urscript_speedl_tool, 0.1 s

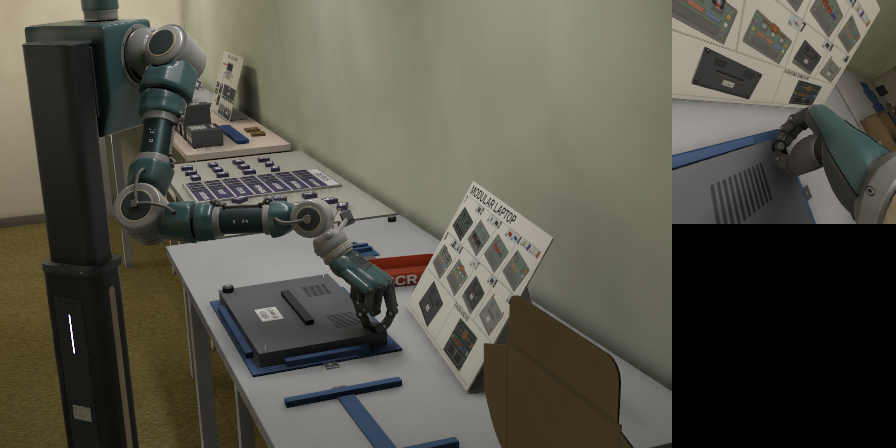R 41 656 1605, 2 100 -1, 89 -2 -46, 15, tips 15 31 124, 23 63 124, 5 61 125, -10 43 56, -22 42 51. Base. Camera 704, -1 28 96, 100 4 0

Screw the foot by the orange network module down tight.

speedl(in_tool([-0.002, -0.001, -0.008, 0.01, -0.02, 0.30]), a=5)
rq_move(255)
set_thumb([-0.009, 0.019, -0.009])
set_index([0.000, 0.000, 0.000])
set_middle([0.000, 0.000, 0.000])
set_ring([0.000, 0.000, 0.000])
set_little([0.000, 0.000, 0.000])
set_base([0.000, 0.000, 0.00])
